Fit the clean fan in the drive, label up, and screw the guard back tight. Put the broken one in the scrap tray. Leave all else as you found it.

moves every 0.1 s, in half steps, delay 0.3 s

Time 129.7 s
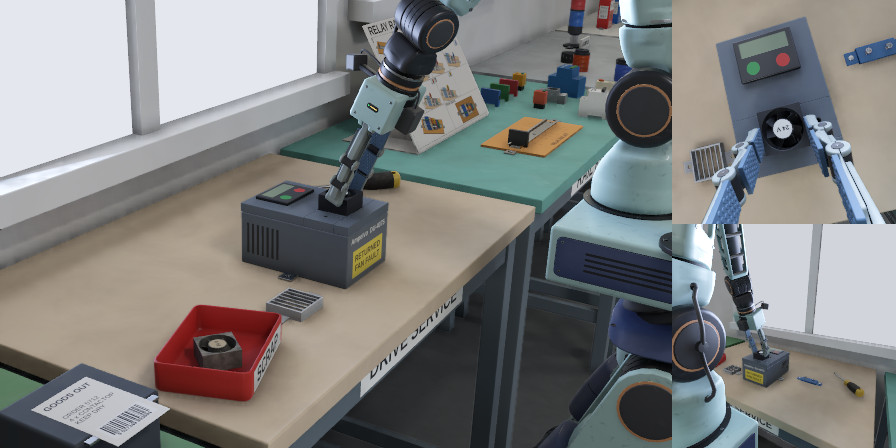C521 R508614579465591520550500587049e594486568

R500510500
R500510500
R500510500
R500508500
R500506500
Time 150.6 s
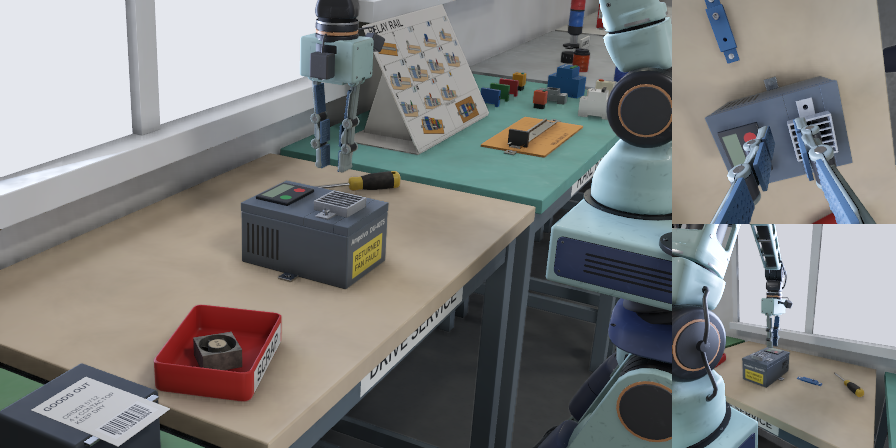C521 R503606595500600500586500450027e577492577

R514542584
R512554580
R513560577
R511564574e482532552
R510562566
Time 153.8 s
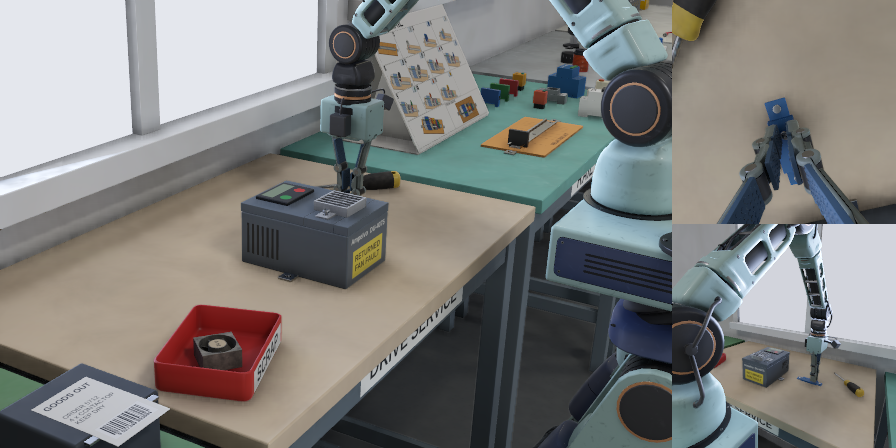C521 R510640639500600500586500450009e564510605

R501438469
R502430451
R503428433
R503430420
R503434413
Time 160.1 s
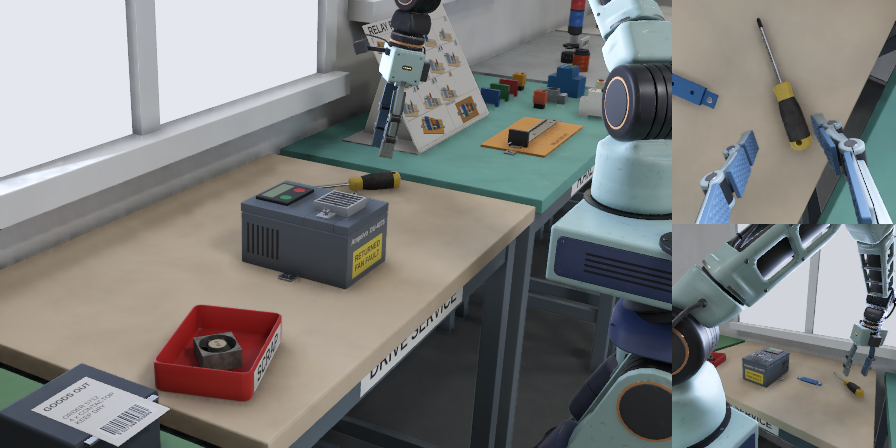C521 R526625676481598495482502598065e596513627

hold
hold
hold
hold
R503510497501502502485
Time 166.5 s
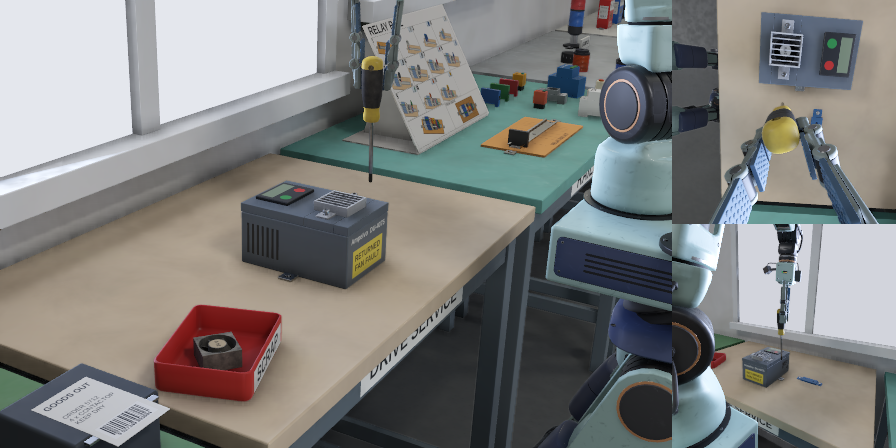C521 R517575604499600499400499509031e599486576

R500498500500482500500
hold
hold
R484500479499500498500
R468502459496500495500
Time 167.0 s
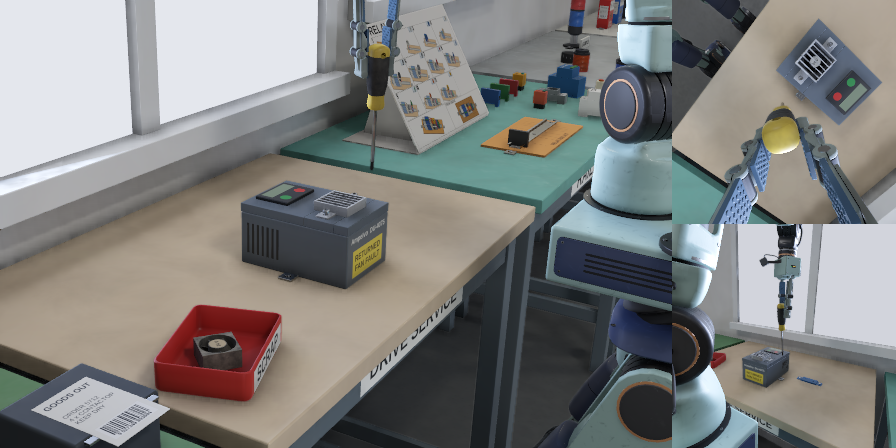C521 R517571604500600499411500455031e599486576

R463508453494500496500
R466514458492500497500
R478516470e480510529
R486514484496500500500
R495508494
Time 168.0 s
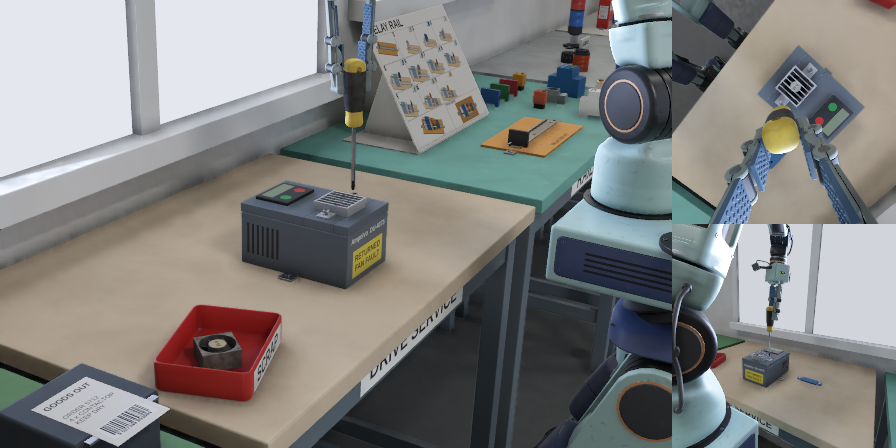C521 R508575593503600493411500455031e592489586

R501506502
R501510502
R500510500
R500510500
R500510500
R500510500
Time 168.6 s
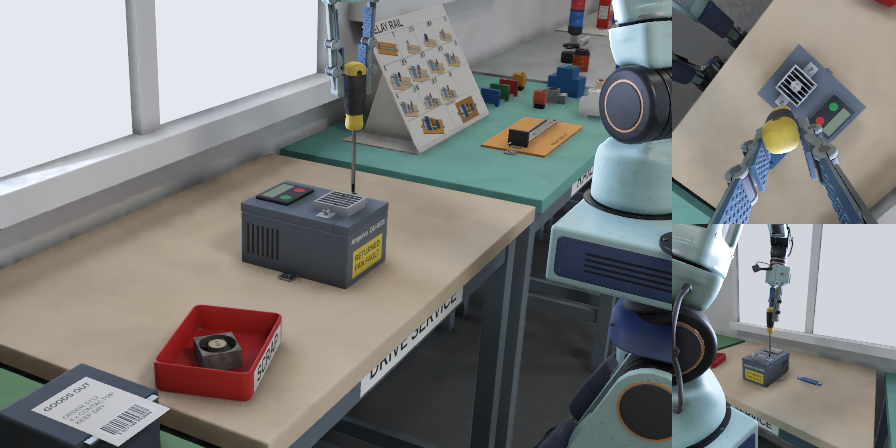C521 R508577593503600494411500455031e592489586

R500500500
hold
hold
hold
hold
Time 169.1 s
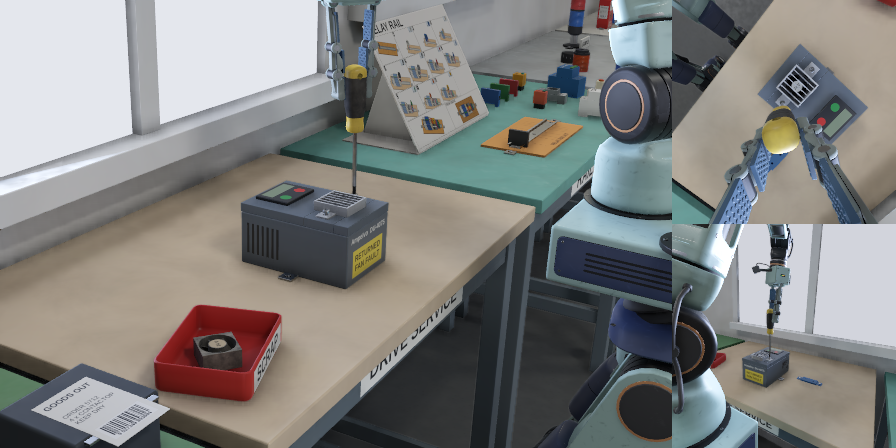C521 R508578593504600494411500455031e591490586

hold
R499498498
R501494497
hold
R502500499
R502510499
R500516500
R499514498
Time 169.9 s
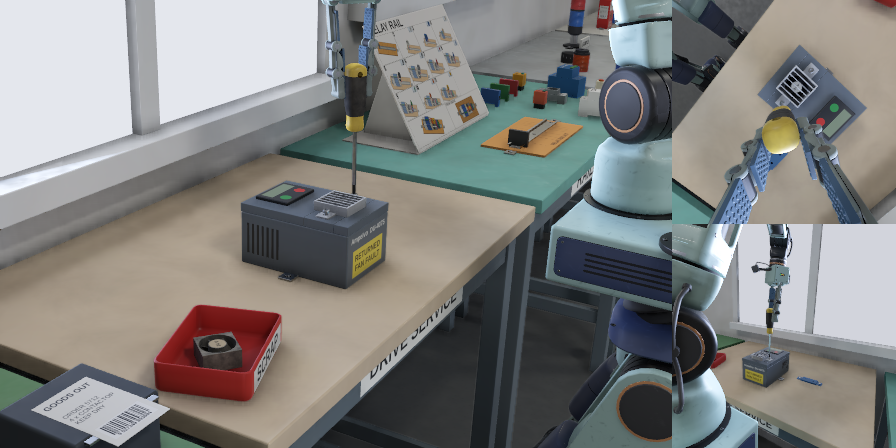C521 R508577592503600494411500455031e592489585

hold
hold
R502506499
R504498498
R503496497
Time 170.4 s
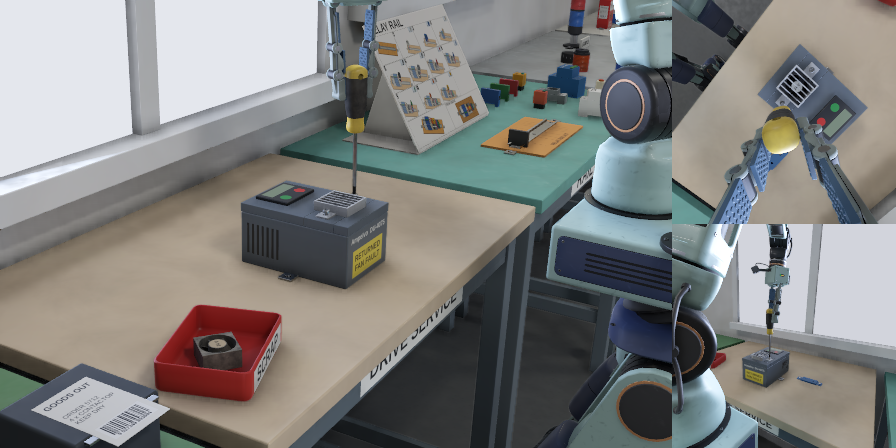C521 R509578593503600494411500455031e592489586

R501498497
R500506500
R500514500
R500516500
hold
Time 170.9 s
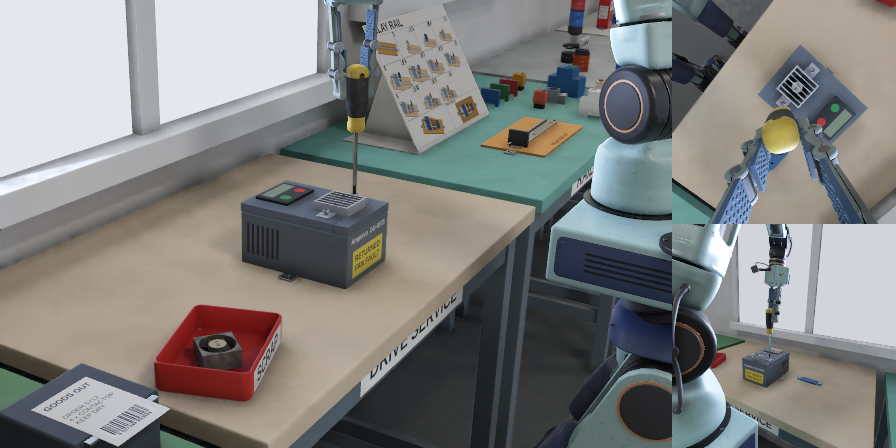C521 R509577592503600494411500455031e592489585

hold
R501506502
R503498501
R503496501
R502498499
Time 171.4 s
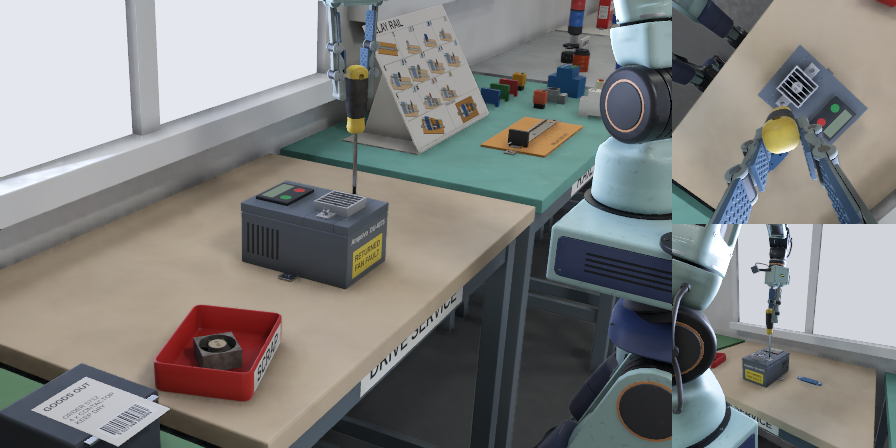C521 R509578592503600494411500455031e592489585

R500506500
R500514500
R501516502
hold
hold
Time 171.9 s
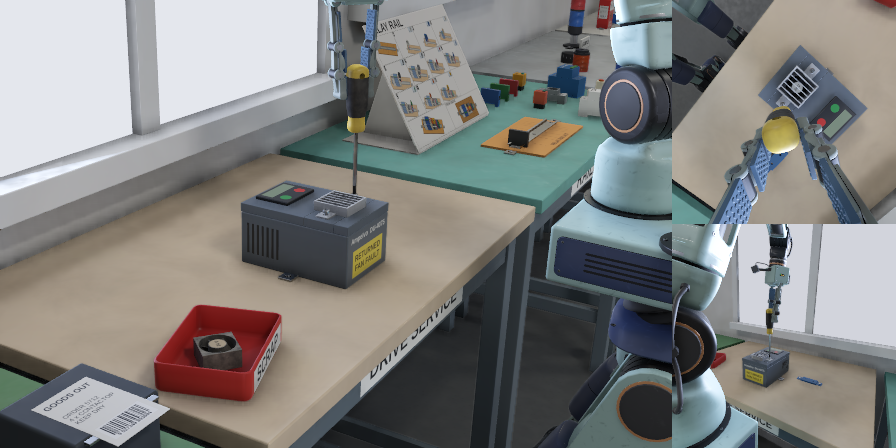C521 R509577592502600494411499455031e592489585

hold
R500504500
R501498502
R503496501
R503498501
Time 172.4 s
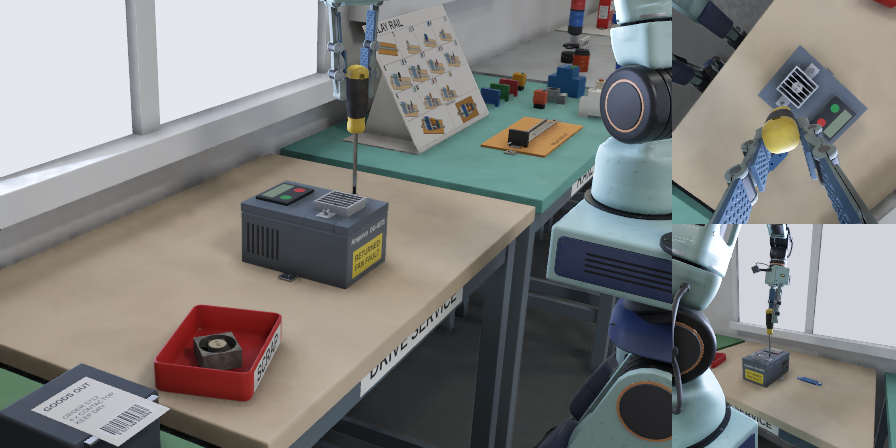C521 R509578593502600493411499455031e592489585

R502506499
R500514500
R500516500
hold
hold
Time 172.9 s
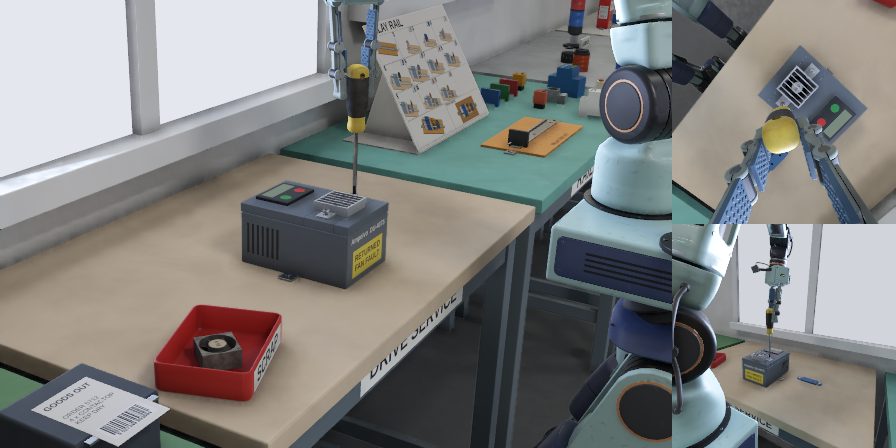C521 R509577592502600493411499455031e593489585

R501504502
R501498502
R503496501
hold
R502506499
R500514500
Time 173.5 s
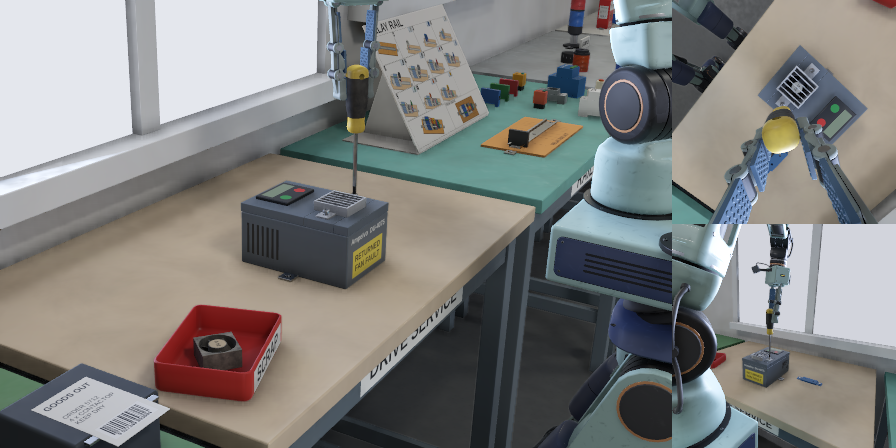C521 R509578593503600493411499455031e592489585

R501514502
hold
hold
R500504500
R500498500
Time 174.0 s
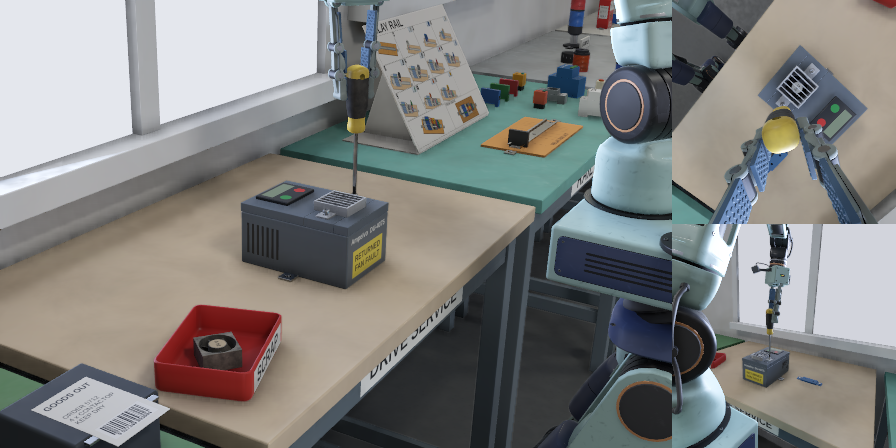C521 R509578593502600493411499455031e592489585

R500496500
hold
R501506502
R501514502
R501514502
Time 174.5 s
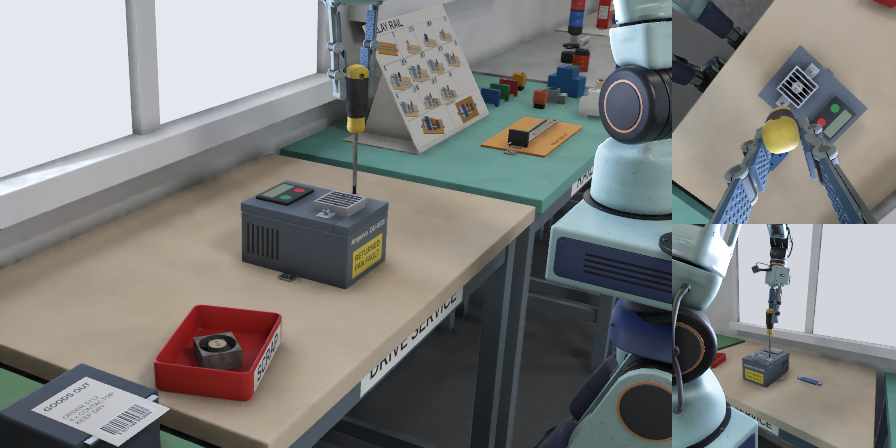C521 R509577593503600493411499455031e592489585

hold
hold
R500504500
R502498499
R503496501
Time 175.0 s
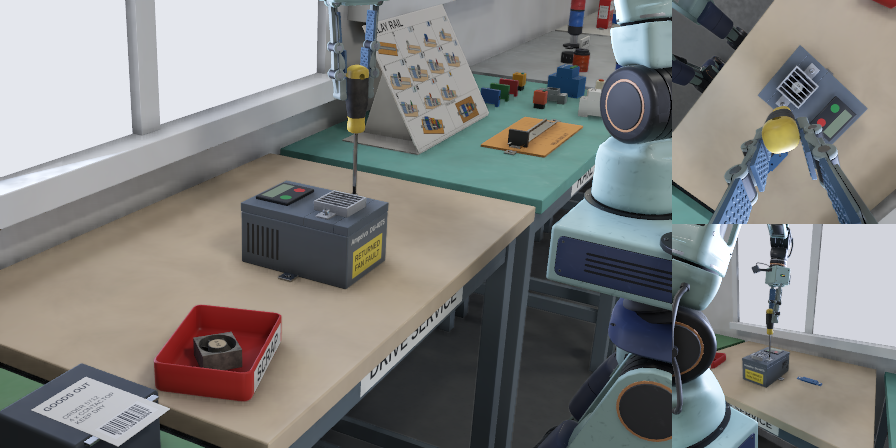C521 R509578593502600493411499455031e592489585

R503498501
R501506502
R500514500
R500514500
hold
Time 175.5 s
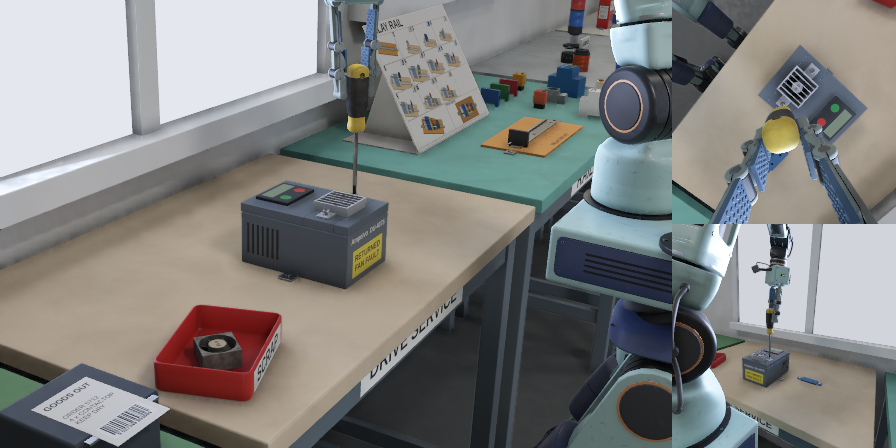C521 R509577593502600493411499455031e593489585

hold
R501504502
R501498502
R502496499
R502498499
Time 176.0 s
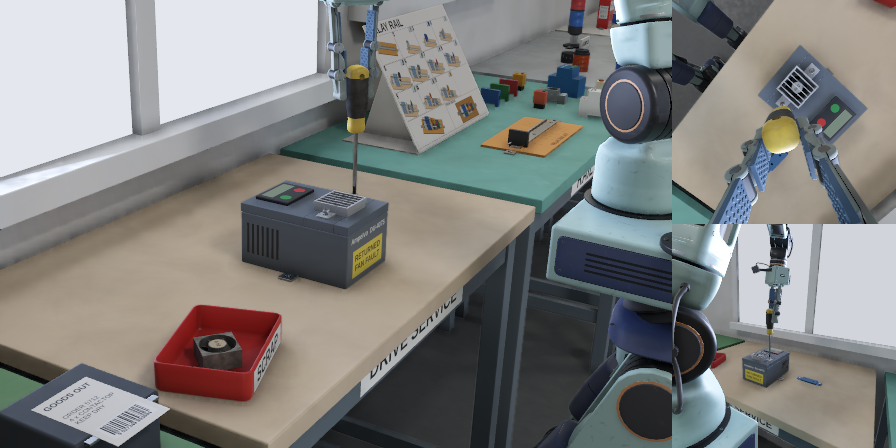C521 R509578593502600493411499455031e592489585

R500506500
R501514502
R501516502
hold
hold
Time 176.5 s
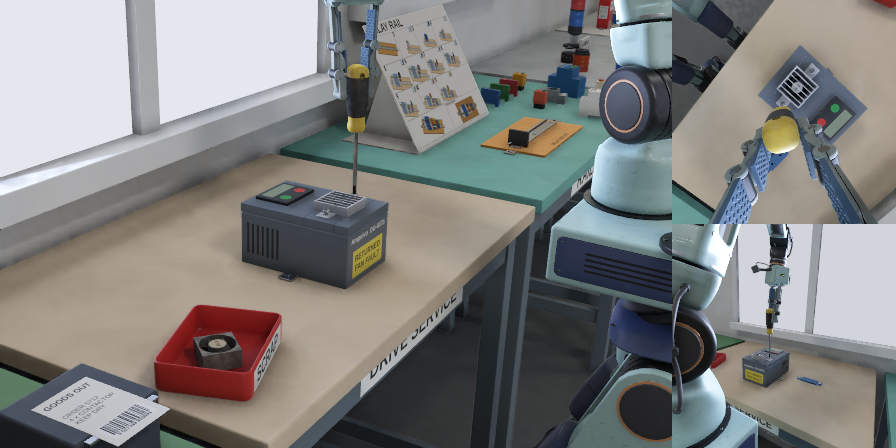C521 R509577592502600493411499455031e592489585

R501504502
R501498502
R503496501
R503498501
R502506499
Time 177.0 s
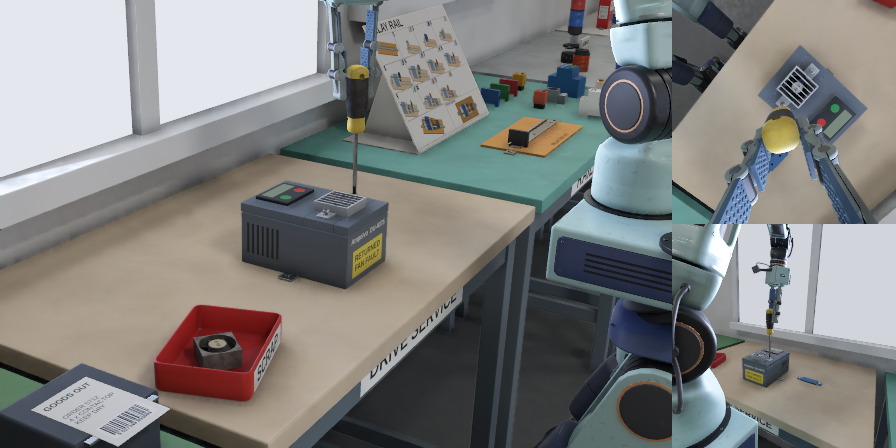C521 R509578593503600493411499455031e592489585

R500514500
R501516502
hold
hold
hold
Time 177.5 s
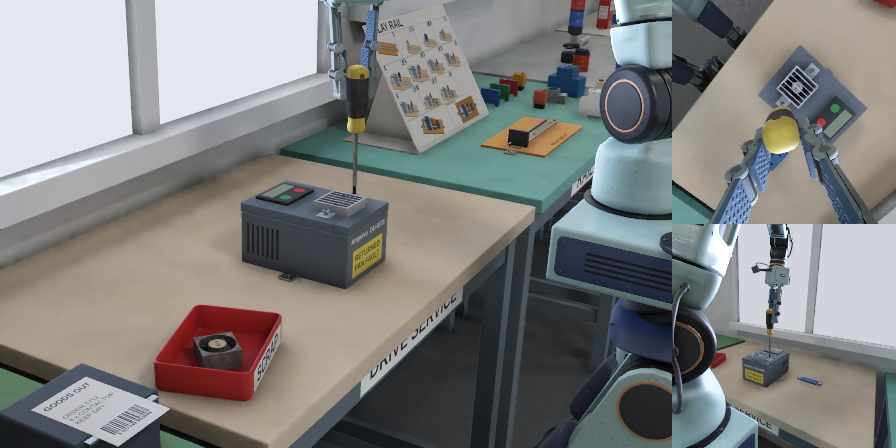C521 R509578593502600493411499455031e592489585

R500504500
R500498500
R503496501
R503498501
R503506501
R500514500
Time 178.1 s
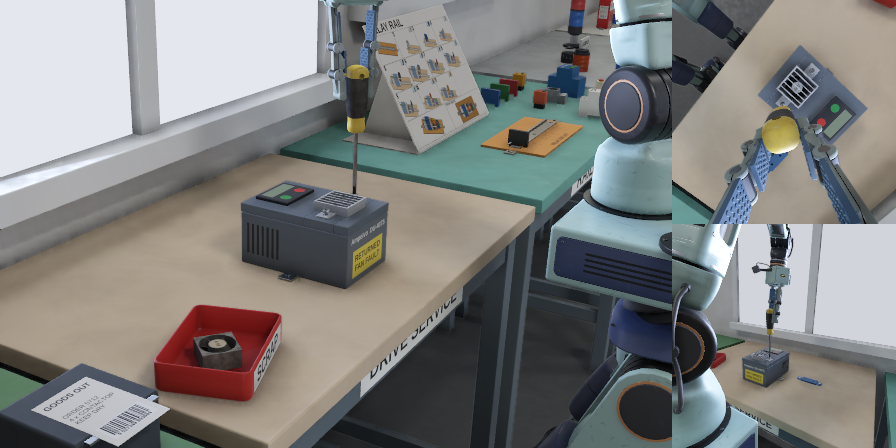C521 R509578593503600493411499455031e592489585

R500514500
hold
hold
R502512504501550497500
R504508505499598498500
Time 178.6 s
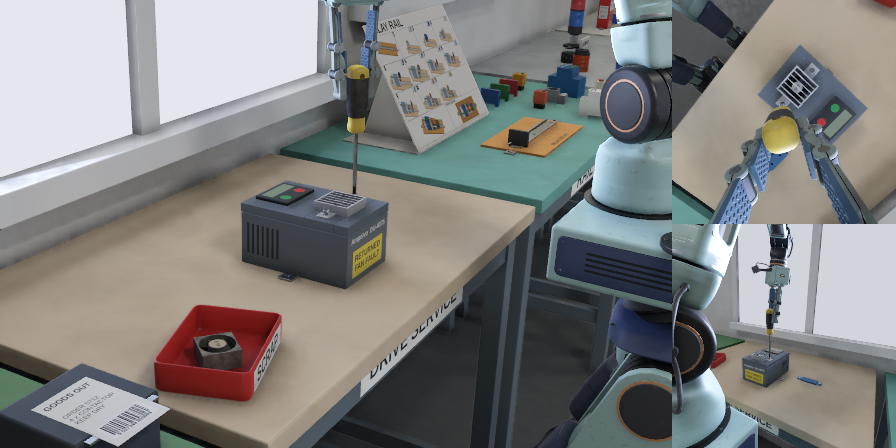C521 R509578593502600493411499455031e592489585

R505508502499614498500
R506508499502616499500
R507508497502616499500
R507508497500616500500
R505508496500616500500
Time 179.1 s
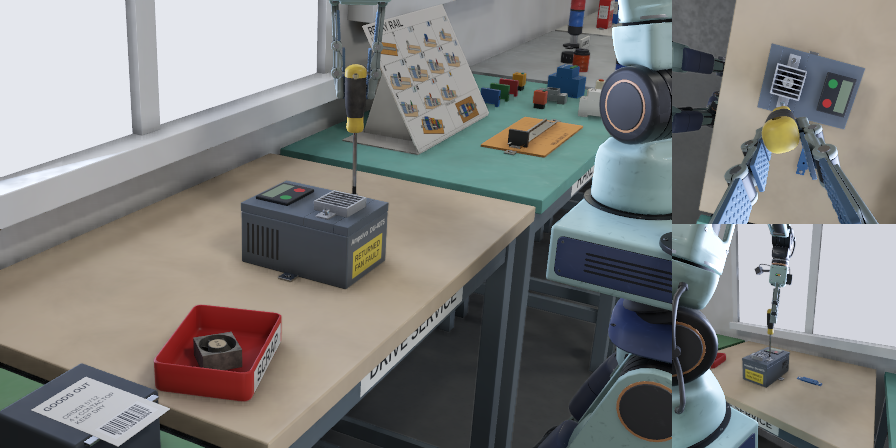C521 R510578594499600492401500511031e594488581

R504508494500608500500
R500508496501568502500
R497508499501524502500
hold
hold
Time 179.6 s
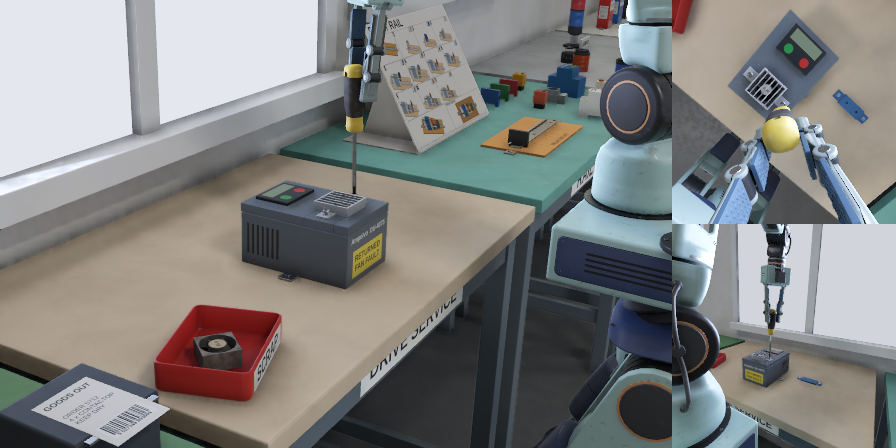C521 R512578593493600497462501592031e599485572

R502508495502546499500
R504508489502592499500
R503508488502608499500
R500508491500608500500
R497508493498606501500
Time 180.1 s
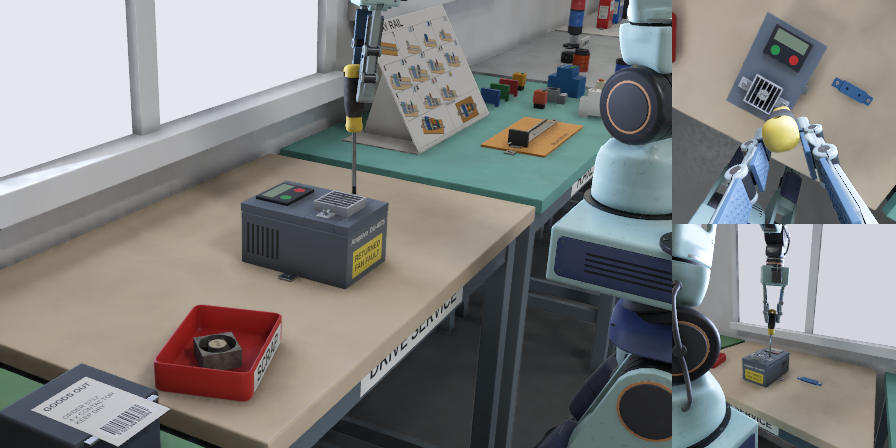C521 R512578592493600498485501599031e599485570

R495508494498606501500
R492508493500608500500
R492508493500610500500
R491508495500608500500
R490508498499608503500
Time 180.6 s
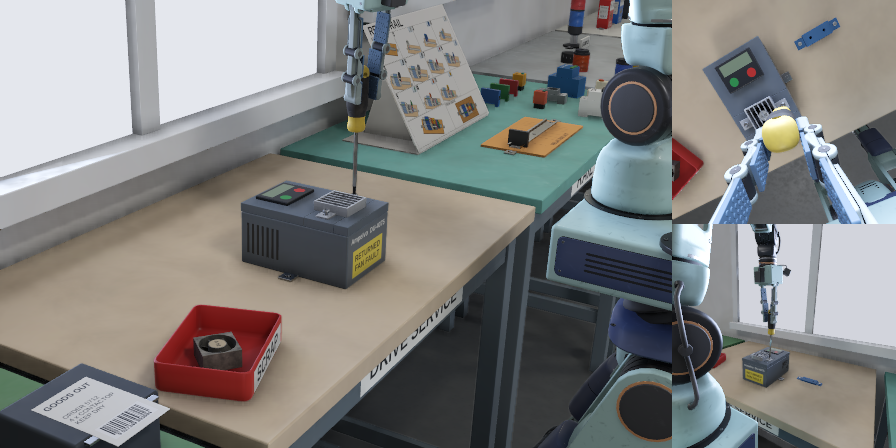C521 R513578589495600506575500566031e599485569

R489508500499608503500e477506521
R489508500501608502500
R490508502501608502500
R491508504501608502500
R492508506501608502500
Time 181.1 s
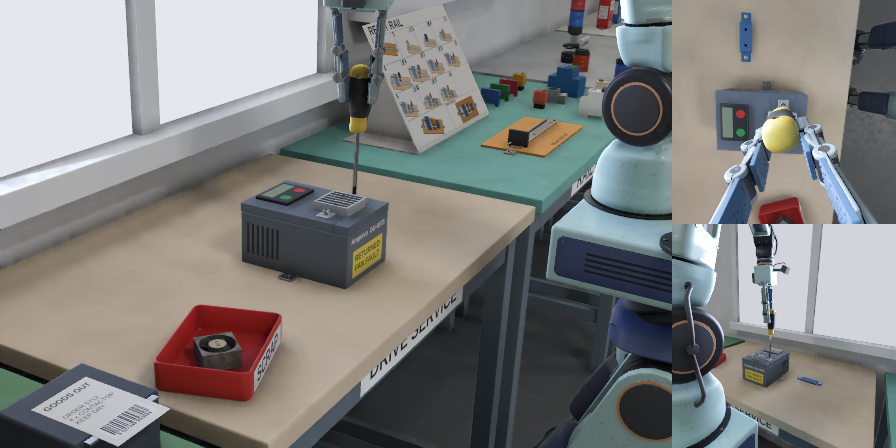C521 R510578588503600508595499470031e593486573

R493508508501602502500
R495508504501564502500
hold
hold
hold
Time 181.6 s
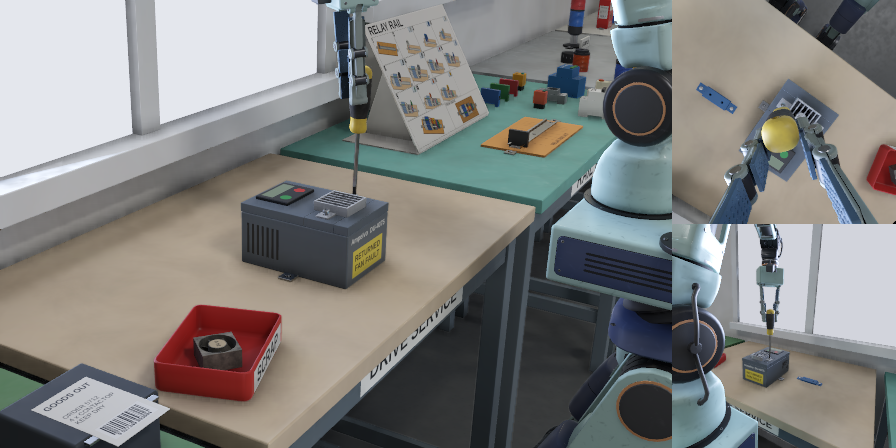C521 R508578589508600502527499404031e587488576

R502494499501472502500
R505484496501440502500
R508486494501410502500
R508496494500392500500
R507500497499386498500
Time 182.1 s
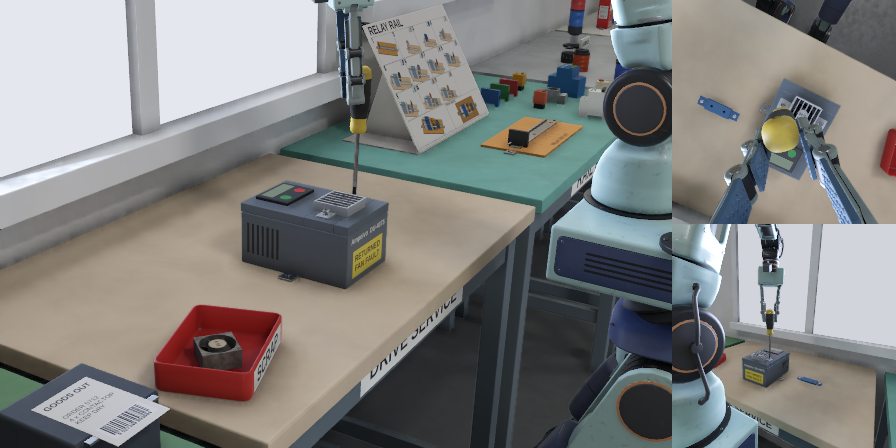C521 R508578589508600502525500403031e588488575

R508500499499382498500
R509500500497382499500
R510500502498382501500
R508500503500382500500
R507500506500380500500
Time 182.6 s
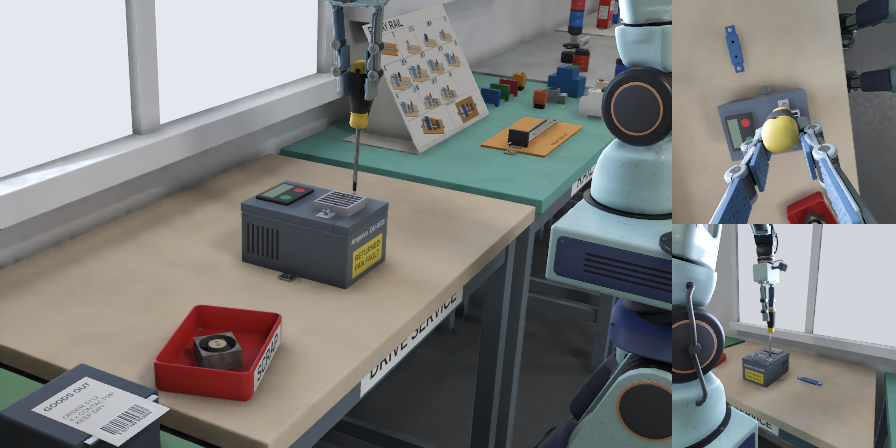C521 R511576588503600508595500468031e594486572

R504502509499380498500
R504502509499382498500
R502500510500382500500
R500500509500382500500
R496500511500382500500
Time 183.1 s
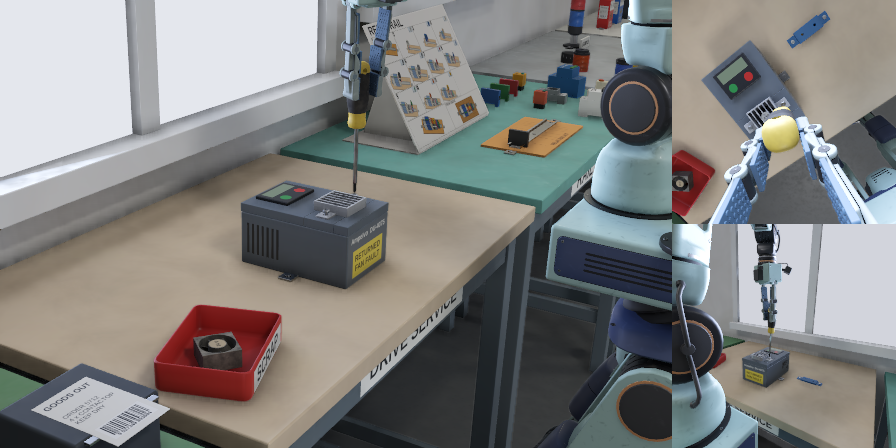C521 R513576590495600505570500572031e600485568

R493500510500382500500
R494500507500380500500e489506529
R492502506500382500500
R492500506498382501500
R489500500498382501500
